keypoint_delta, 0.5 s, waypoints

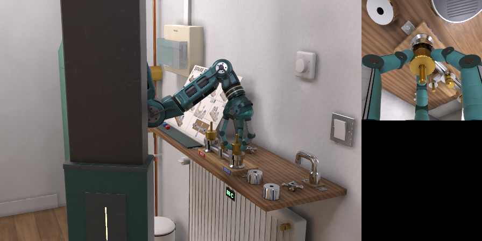R 184 416 1339, 1 100 0, -66 1 75, 33, tips 0 -23 152, 22 12 151, -23 13 152. Base. Camera 1458, 0 24 97, 100 0 0

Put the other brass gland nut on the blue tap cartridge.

R500501501503501496497501502t500499500i502501500m498501500 B500500500
